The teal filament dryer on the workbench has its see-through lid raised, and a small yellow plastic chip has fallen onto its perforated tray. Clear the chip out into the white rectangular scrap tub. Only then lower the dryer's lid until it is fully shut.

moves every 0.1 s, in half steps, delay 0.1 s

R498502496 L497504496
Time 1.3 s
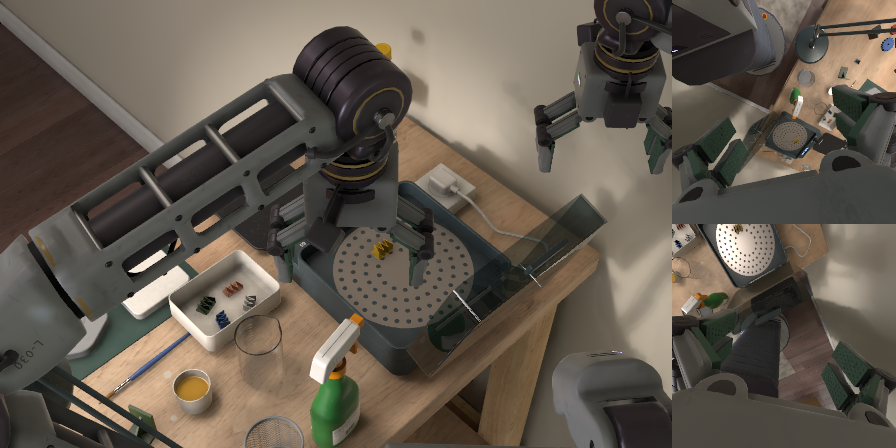C550 R572706449500600500600500496112e647666386 L500691399500600501400500504112e419662337

R498496498 L496496498
R495482495e503494510 L493482493e528456521
R489464491e503476510 L491466491e526440519
R489448491e503464510 L491452491e530426520
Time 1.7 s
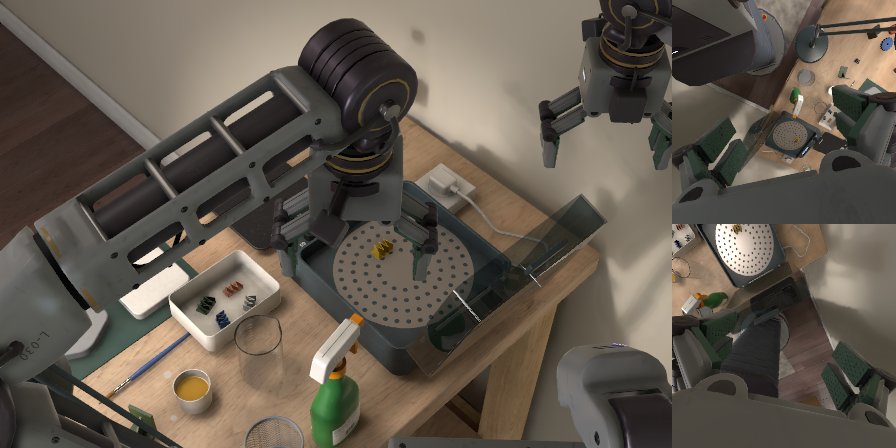C550 R573704449500600500600500496112e648665386 L500689400499600500400499504112e419661337

R493450493e503468510 L493450491e534426522
R498456498e505472511 L496456496e533428524
R500462502e507474511 L498462500e533428526
R502464504e507474511 L500464504e533428524
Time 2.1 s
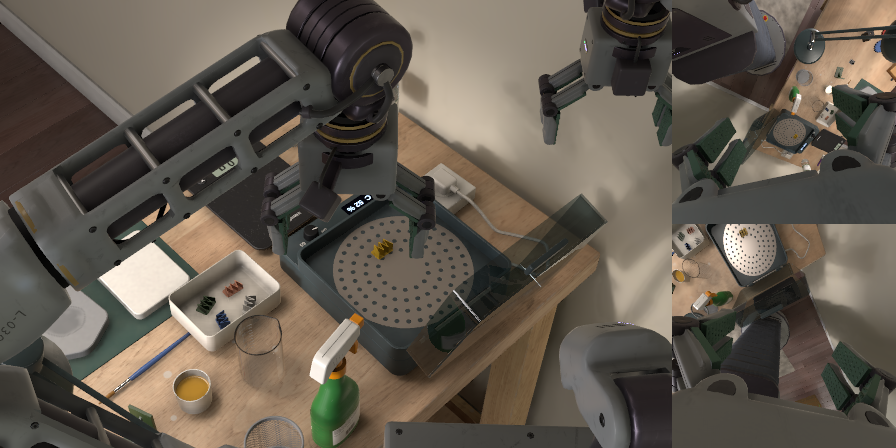C550 R571693448500600500600500496112e647655385 L499678398500600501400500504112e419652336

R500464502e507474511 L500464502e533428524
R500470500e509474509 L498472498e529432524
R498482498e511482509 L497482496e527440523
R495494495
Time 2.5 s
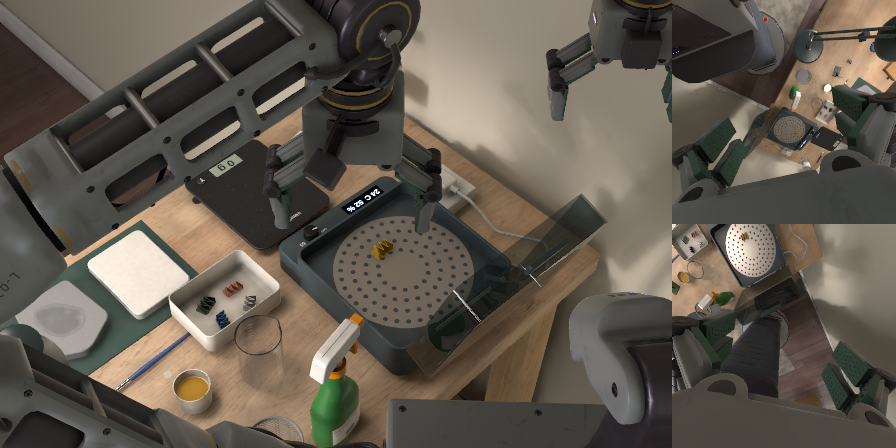C550 R572685449500600500600500496112e647647386 L500671400499600500400499504112e419643337

L493502493
hold
hold
hold
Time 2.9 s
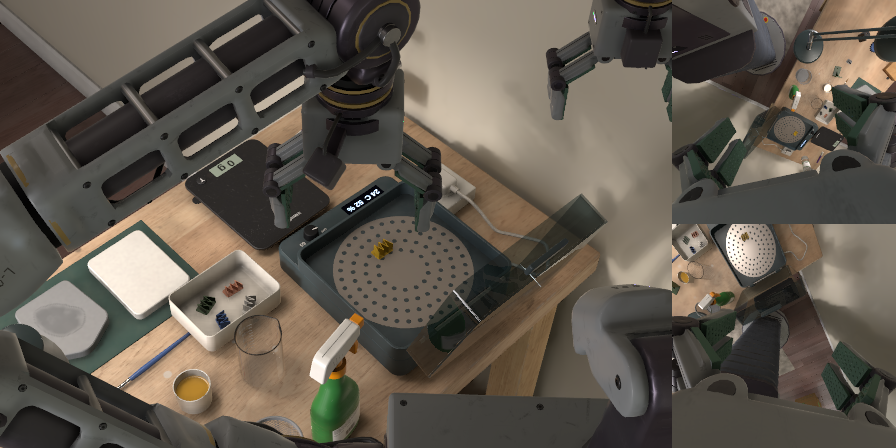C550 R572686449500600500600500496112e648645386 L500671399500600500400500504112e419641337

hold
R497500496 L494500497
L492498497500498498500
L488498497500496498500
L486498496502496498500
L484498498502494498500
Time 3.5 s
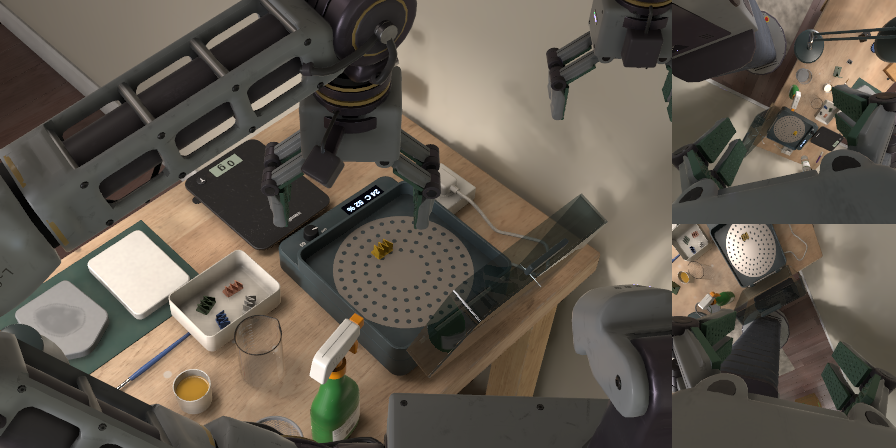C550 R572686449500600500600500496112e648645386 L499670400500600500400500503112e418642337

L484498498502492498500
L482498500502492498500e527472509
L480498500502490496500e527472507
L478496499500488496500e523476507
